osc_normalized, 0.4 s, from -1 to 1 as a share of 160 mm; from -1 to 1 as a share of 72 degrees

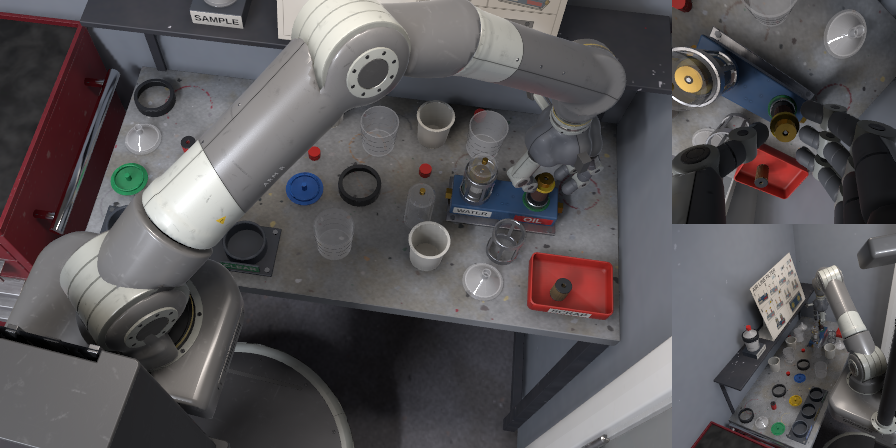R 503 -514 127, 3 -5 -100, 58 -81 6, 34, tips 0 -30 175, 30 27 178, 0 27 178, -30 26 178. Base. Camera -183 -330 1199, 43 12 -90, 24 -97 -1

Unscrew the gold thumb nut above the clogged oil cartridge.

[0.007, 0.003, 0.001, 0.002, -0.002, -0.642, 0.56, 0.000, 0.000, 0.000, 0.000, 0.000, 0.000, 0.000, 0.000, 0.000, 0.000, 0.000, 0.000, 0.000, 0.000, 0.000]
